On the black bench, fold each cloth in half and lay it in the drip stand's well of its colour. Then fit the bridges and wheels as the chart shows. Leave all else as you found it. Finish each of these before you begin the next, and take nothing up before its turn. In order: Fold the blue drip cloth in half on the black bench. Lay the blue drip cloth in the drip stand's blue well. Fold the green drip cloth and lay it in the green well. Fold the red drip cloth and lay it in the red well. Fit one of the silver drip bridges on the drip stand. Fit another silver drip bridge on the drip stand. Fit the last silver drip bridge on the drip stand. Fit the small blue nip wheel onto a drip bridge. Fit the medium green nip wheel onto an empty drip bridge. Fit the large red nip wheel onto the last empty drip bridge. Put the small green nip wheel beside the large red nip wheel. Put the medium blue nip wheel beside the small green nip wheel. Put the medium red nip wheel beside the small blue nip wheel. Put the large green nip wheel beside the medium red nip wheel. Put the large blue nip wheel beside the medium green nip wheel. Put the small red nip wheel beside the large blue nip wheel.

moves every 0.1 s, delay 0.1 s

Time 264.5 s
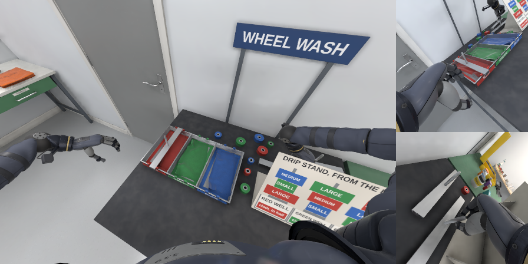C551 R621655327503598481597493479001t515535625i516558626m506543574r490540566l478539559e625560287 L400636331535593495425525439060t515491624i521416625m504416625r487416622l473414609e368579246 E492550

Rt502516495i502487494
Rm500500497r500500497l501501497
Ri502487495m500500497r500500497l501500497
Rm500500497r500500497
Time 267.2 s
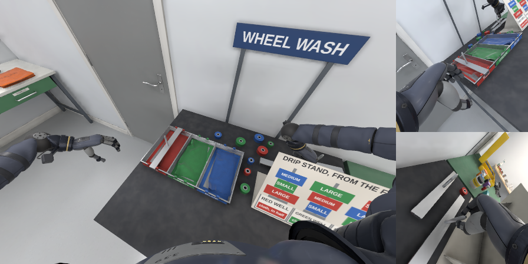C551 R621652327503598481597493479000t515537624i516558625m507545563r490543556l478542551e626559285 L400637331535593494425525439060t515491624i521416625m504416625r487416622l473414609e368579246 E492550

hold
R500493501501500501500
R498487502
R495481505
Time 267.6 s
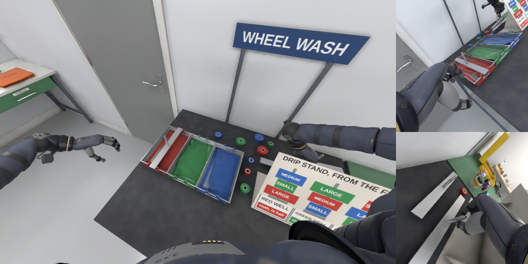C551 R620649327502598482597494479000t515537624i516558625m507545563r490543556l478542551e627558284 L400637331535593494425525439060t515491624i521416625m504416625r487416622l473414609e368579246 E492550

R492478507500501500500
R487479510
R482484512
R479489513
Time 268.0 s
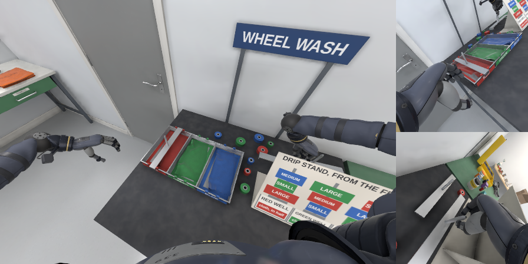C551 R615641332502598482597494478000t515537624i516558625m507545563r490543556l478542551e626556286 L400636331535593495425525439060t515491624i521416625m504416625r487416622l473414609e368579246 E492550

R479494512500499500500
R478496511e488498518
R477497511
R475497511
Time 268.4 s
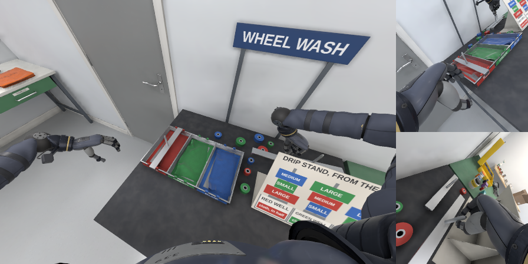C551 R605639337502598482597494479000t515537624i516558625m507545563r490543556l478542551e621556293 L400636331535593494425525439060t515491624i521416625m504416625r487416622l473414609e368579246 E492550

R474497511500499501500
R474497511
R475498512500499500500
R474498511
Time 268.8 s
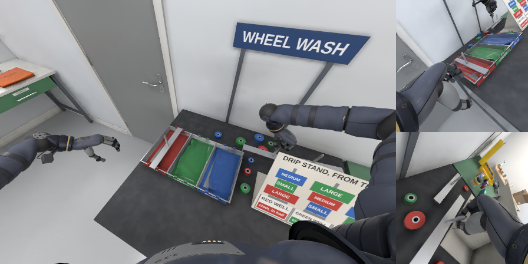C551 R594638342502598482598495480000t515537624i516558625m507545563r490543556l478542551e614557301 L400636331535593495425525439060t515491624i521416625m504416625r487416622l473414609e368579246 E492550

R474498511501499500500e482501517
R474499510501497500500e482500516
R475499509500495500500e483499515
R474499509500493500500
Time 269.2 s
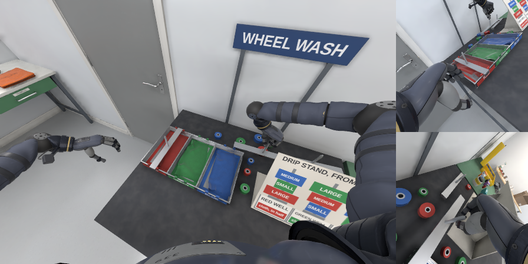C551 R583638346503598483599494484000t515537624i516558625m507545563r490543556l478542551e606557308 L400637331535593494425525439060t515491624i521416625m504416625r487416622l473414609e368579246 E492550

R473497509500492500500t503513496
R472498508500491500500
R472500507500491500500
R471499507500491500500
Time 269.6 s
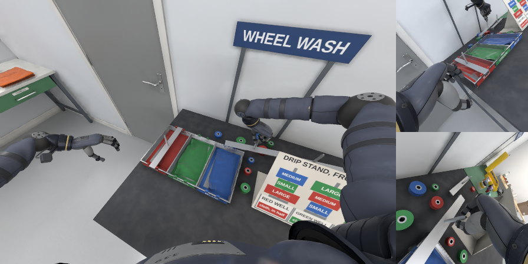C551 R571637350505598483600494497000t517537624i516558625m507545563r490543556l478542551e599557314 L400635331535593495425525439060t515491624i521416625m504416625r487416622l473414609e367579246 E492550

R471498507500491500500
R472499506501491501500
R473499504501490501500e482499509
R474499503500490500500e481497509
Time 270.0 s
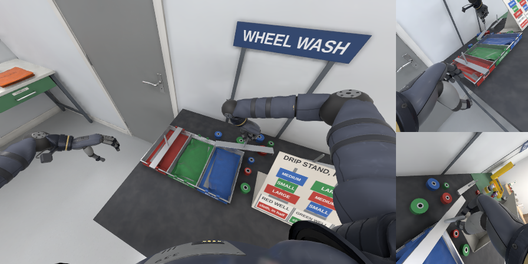C551 R558637353507599485599495511000t517537624i516558625m507545563r490543556l478542551e591558318 L400636331535593494425525439060t515491624i521416625m504416625r487416622l473414609e368579246 E492550

R474499503500491500500
R476499503500491500500t500513495
R478499502500491500500
R480499501500491500500
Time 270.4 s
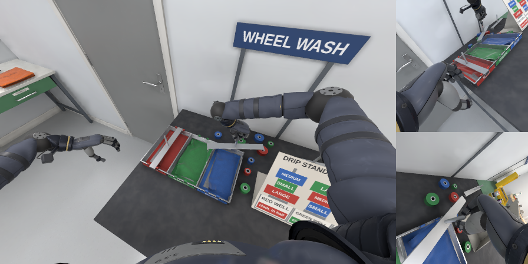C551 R548637354510598485597494525000t517537624i516558625m507545563r490543556l478542551e583558321 L400636331535593494425525439060t515491624i521416625m504416625r487416622l473414609e368579246 E492550

R481499501500490500500
R482499500500490500500
R483499500501490500500
R483499500501490500500
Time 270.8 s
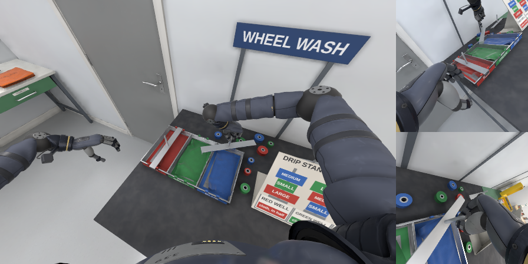C551 R540637355512598487592494539000t516537624i516558625m507545563r490543556l478542551e578558323 L400636331535593494425525439060t515491624i521416625m504416625r487416622l473414609e368579246 E492550

R484499499500490500500e490496503
R484499498500490500500e490494503
R485499499500490500500
R486499498500490500500
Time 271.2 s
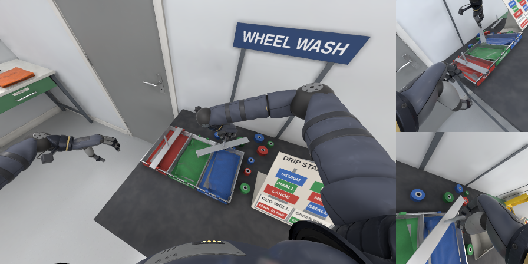C551 R533637354514598489585494553000t516537624i516558625m507545563r490543556l478542551e574557324 L400636331535593494425525439060t515491624i521416625m504416625r487416622l473414609e368579246 E492550

R486499498500490501500
R486500498500490501500
R486500498500490500500
R485500497500490500500
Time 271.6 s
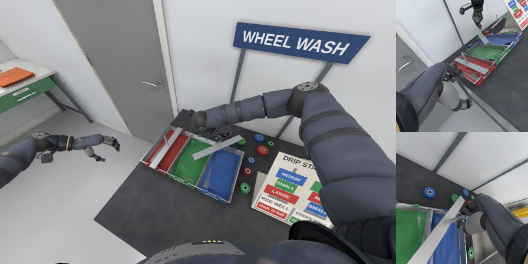C551 R527637354515598491576494565000t516537624i516558625m507545563r490543556l478542551e571556324 L400636331535593494425525439060t515491624i521416625m504416625r487416622l473414609e368579246 E492550

R485499497500491500500
R485499496500491500500
R485499496500490500500
R485500497501490500500
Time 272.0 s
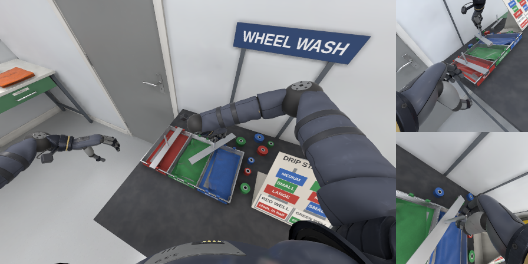C551 R520637352516598493565494576000t516537624i516558625m507545563r490543556l478542551e568556325 L400636331535593494425525439060t515491624i521416625m504416625r487416622l473414609e368579246 E492550

R484500497500490500500e489495502
R484500496500490500500e490496501
R482498496500490500500e490498501
R481499496500490500500
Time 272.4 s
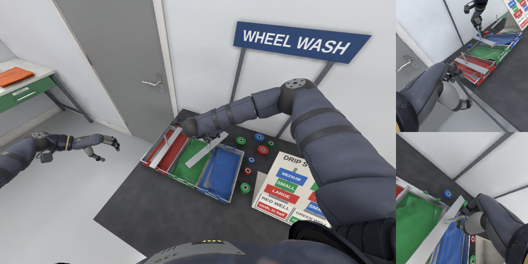C551 R513638351517598496553494585000t516537624i516558625m507545563r490543556l478542551e563556326 L400636331535593495425525439060t515491624i521416625m504416625r487416622l473414609e368579246 E492550

R481501496500490500500
R479500495500490501500
R478501494500490501500
R478501494501490500500
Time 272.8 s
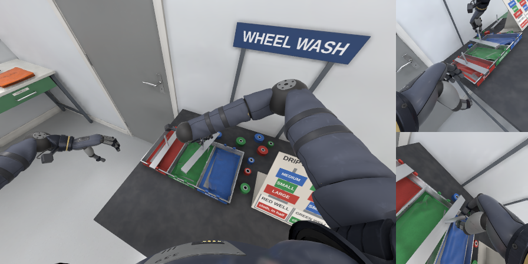C551 R504638349517599499539494592000t516537624i516558625m507545563r490543556l478542551e558556326 L400636331535593494425525439060t515491624i521416625m504416625r487416622l473414609e368579246 E492550

R480501493500491500500e484500500
R482503494500492500500e487499500
R486504495500492500500
R491505496500494500500
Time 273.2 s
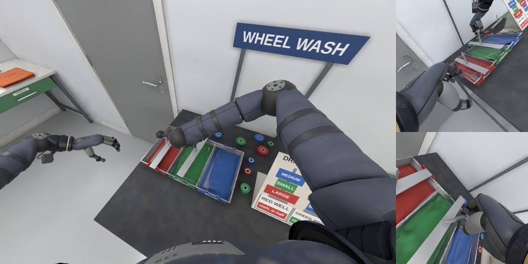C551 R496640347518598501527494596000t516537624i516558625m507545563r490543556l478542551e552556326 L400636331535593494425525439060t515491624i521416625m504416625r487416622l473414609e368579246 E492550

R494506497500497501500
R497504499
R499501500
hold
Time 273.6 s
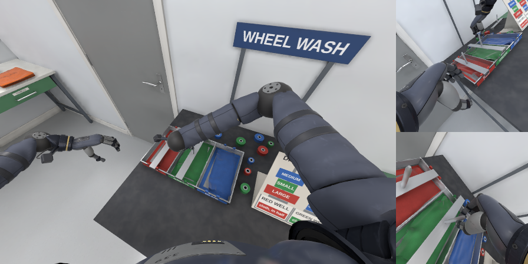C551 R494641346517599502524494597000t516537624i516558625m507545563r490543556l478542551e551558326 L400636331535593494425525439060t515491624i521416625m504416625r487416622l473414609e368579246 E492550

hold
hold
R501500499500499500500
R501501499500499499500
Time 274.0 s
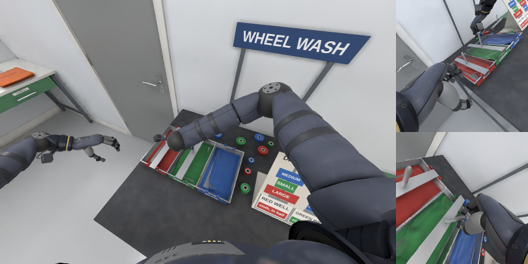C551 R494642346517599502524494597000t516537624i516558625m507545563r490543556l478542551e551558326 L400636331535593494425525439060t515491624i521416625m504416625r487416622l473414609e368579246 E492550

R501503500500499499500
R501504500t500512496i502486495e501509499
R501504500500499500500e504511499
R501505500e503511499
